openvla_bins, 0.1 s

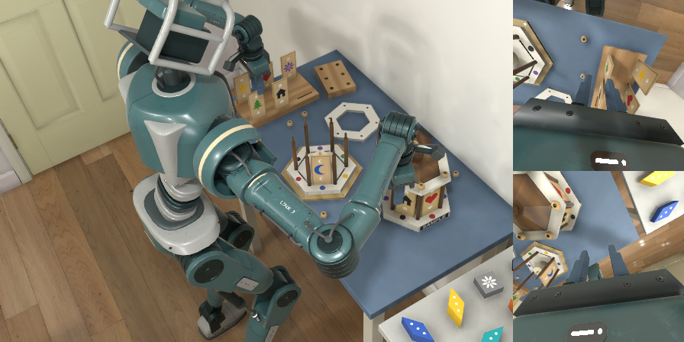R 320 49 1482, 12 66 74, 14 73 -67, 36. L 4 -247 1898, 13 66 74, -46 -63 63, 26. Base. Camera 1413, -12 -66 -74

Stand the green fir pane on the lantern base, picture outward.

128 128 128 128 128 128 84 126 125 131 127 126 127 59 128 128 128
